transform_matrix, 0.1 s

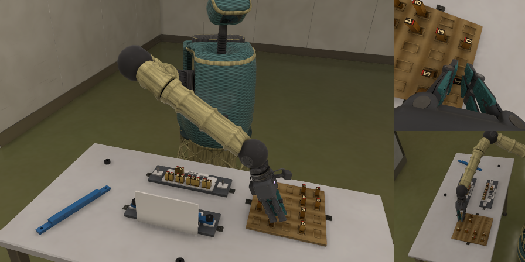R 798 122 940, 13 41 -90, 95 -31 0, 18. Base. Camera 1622 -180 1703, -87 4 -49, 3 100 2
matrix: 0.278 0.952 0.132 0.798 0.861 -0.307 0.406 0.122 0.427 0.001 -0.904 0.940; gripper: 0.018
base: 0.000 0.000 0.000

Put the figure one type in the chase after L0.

matrix: 0.277 0.952 0.133 0.798 0.861 -0.307 0.406 0.122 0.427 0.002 -0.904 0.944; gripper: 0.000
